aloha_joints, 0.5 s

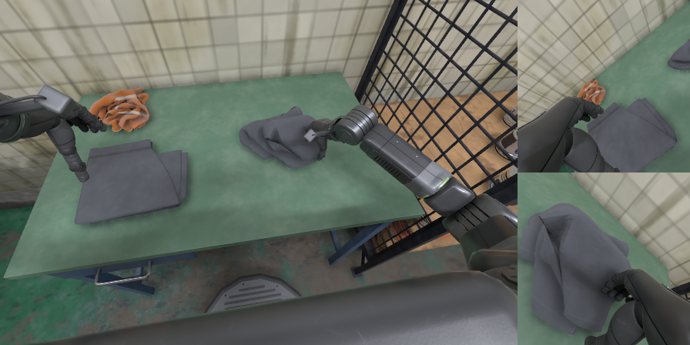R joints 30 45 -38 101 34 -65 31, 507 -261 856, 0 0 -100, 99 12 0, 70, tips 15 4 124, 21 89 126, 4 89 125, -12 90 122, -27 89 109. L joints 59 67 -39 136 64 -95 57, 379 261 1093, 0 0 -100, -100 0 0, 96, tips 15 12 123, 21 -106 124, 4 -106 125, -13 -107 122, -28 -104 102. Torso joints 345. Base. Head -9 56. Camera 66 -10 1424, 54 -8 -84, -15 -99 0
[1.035, 1.164, -0.683, 2.374, 1.117, -1.661, 0.993, 1.00, 0.015, 0.012, 0.123, 0.021, -0.106, 0.124, 0.004, -0.106, 0.125, -0.013, -0.107, 0.122, -0.028, -0.104, 0.102, 0.527, 0.782, -0.661, 1.758, 0.600, -1.128, 0.535, 0.73, 0.015, 0.004, 0.124, 0.021, 0.089, 0.126, 0.004, 0.089, 0.125, -0.012, 0.090, 0.122, -0.027, 0.089, 0.109, 0.345, 0.000, 0.000, 0.000, -0.149, 0.978]

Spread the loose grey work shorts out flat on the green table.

[1.036, 1.163, -0.683, 2.373, 1.117, -1.662, 0.993, 1.00, 0.015, 0.012, 0.123, 0.021, -0.106, 0.124, 0.004, -0.106, 0.125, -0.013, -0.107, 0.122, -0.028, -0.104, 0.102, 0.516, 0.774, -0.666, 1.740, 0.590, -1.106, 0.531, 0.73, 0.015, 0.005, 0.124, 0.021, 0.089, 0.126, 0.004, 0.089, 0.125, -0.012, 0.090, 0.122, -0.027, 0.091, 0.108, 0.345, 0.000, 0.000, 0.000, -0.150, 0.978]
